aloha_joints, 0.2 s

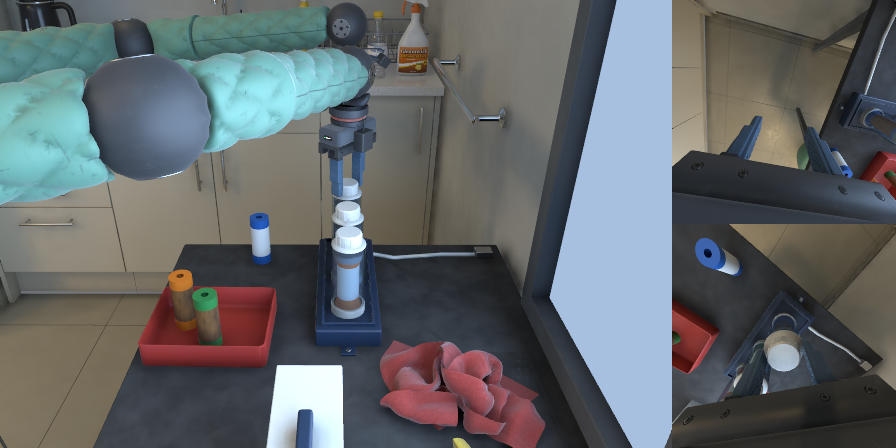R joints 98 -5 -104 61 -76 81 110, 856 283 967, 0 0 -100, 70 71 -1, 50. L joints 84 57 -76 79 85 -98 15, 879 543 1001, 0 0 -100, -10 -100 0, 60. Torso joints 634. Camera 743 -679 1416, 8 87 -48, 100 -9 0
[1.461, 1.002, -1.327, 1.380, 1.476, -1.702, 0.268, 0.54, 1.715, -0.095, -1.807, 1.073, -1.330, 1.419, 1.913, 0.45, 0.634]

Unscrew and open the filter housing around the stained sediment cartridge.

[1.461, 1.002, -1.327, 1.380, 1.476, -1.702, 0.268, 0.54, 1.713, -0.093, -1.804, 1.075, -1.330, 1.414, 1.912, 0.09, 0.634]
